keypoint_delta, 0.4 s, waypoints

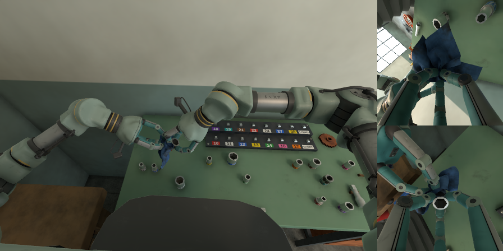R -47 481 320, -57 82 3, 80 54 27, 24, tips 0 -19 145, 18 10 146, -18 10 146. L -89 486 323, 82 57 -4, -55 80 22, 4, tips 0 7 147, 9 -6 148, -10 -6 148. Base. Camera 645, 0 77 63, 100 0 0

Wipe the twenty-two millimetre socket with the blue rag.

R499500501521514486478484511t500524487i470482478m531483478 L503502499498503502503496500t500483491i478513485m521513486 B500500500
